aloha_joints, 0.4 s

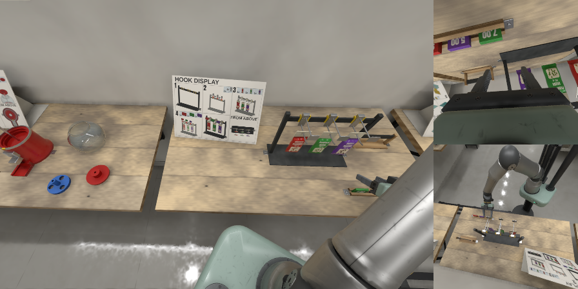R joints 12 46 -30 118 -79 -62 40, 537 -183 114, 64 38 -67, -42 90 11, 67. Torso joints 573. Base. Camera -5 185 773, 49 28 -83, 49 -87 0
[0.216, 0.796, -0.518, 2.056, -1.383, -1.076, 0.693, 0.61, 0.573, 0.000, 0.000, 0.000]

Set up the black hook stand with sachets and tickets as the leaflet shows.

[0.113, 0.826, -0.609, 1.981, -1.590, -0.888, 0.833, 0.61, 0.573, 0.000, 0.000, 0.000]
